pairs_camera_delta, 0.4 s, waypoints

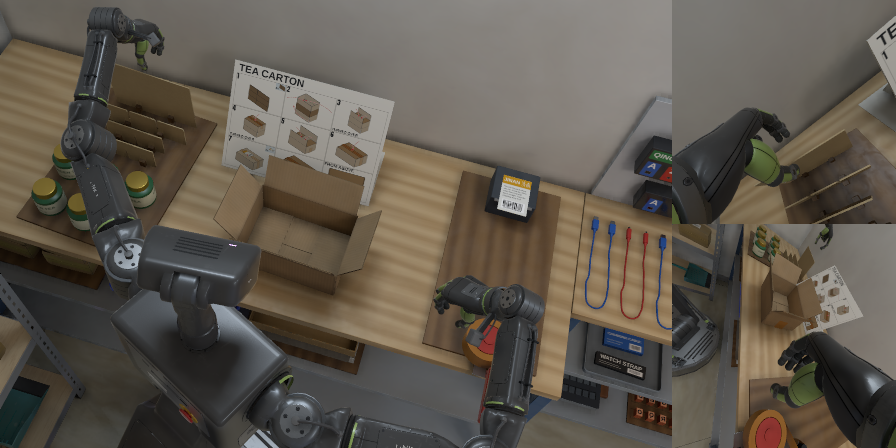R 243 193 1473, -7 52 85, -68 -65 34, 30, tips 15 24 124, 21 69 125, 4 69 125, -12 70 121, -28 72 109. L -472 -423 1773, -7 53 85, -37 78 -51, 44, tips 15 -17 125, 23 -76 125, 6 -76 126, -10 -40 66, -22 -39 59. Base. Camera 1582, 7 -52 -85

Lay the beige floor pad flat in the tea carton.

R: position x=+1 y=+0 z=+1 grip=+1 thumb thumb_x=+0 thumb_y=+0 thumb_z=+0 index index_x=+0 index_y=+0 index_z=+1 middle middle_x=+0 middle_y=+0 middle_z=+0 ring ring_x=+0 ring_y=+0 ring_z=+0 | L: position x=-25 y=-5 z=+27 rotation rx=+0.4 ry=-0.6 rz=-0.5 grip=+1 thumb thumb_x=+0 thumb_y=+0 thumb_z=+0 index index_x=+0 index_y=+0 index_z=+1 middle middle_x=+0 middle_y=+0 middle_z=+0 ring ring_x=+0 ring_y=+0 ring_z=+0 little little_x=+0 little_y=+0 little_z=+0 | base forward=+0 left=+0 turn_left=+0.0
